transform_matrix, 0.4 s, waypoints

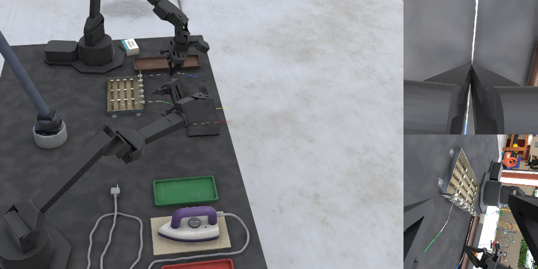R 346 45 125, -74 55 -39, -34 19 92, 66. L 359 344 34, -17 -4 -99, -21 98 -1, 0. Camera 511 -1285 1122, -2 76 -64, 100 4 2
right matrix: -0.582 -0.340 -0.739 0.346 -0.812 0.192 0.551 0.045 -0.046 0.921 -0.388 0.125; gripper: 0.066
left matrix: -0.964 -0.205 -0.166 0.359 -0.201 0.979 -0.041 0.344 0.171 -0.006 -0.985 0.034; gripper: 0.000

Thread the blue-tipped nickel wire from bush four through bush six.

right matrix: -0.584 -0.339 -0.738 0.347 -0.811 0.195 0.552 0.045 -0.044 0.920 -0.389 0.124
left matrix: -0.964 -0.199 -0.176 0.356 -0.194 0.980 -0.041 0.344 0.180 -0.005 -0.984 0.034
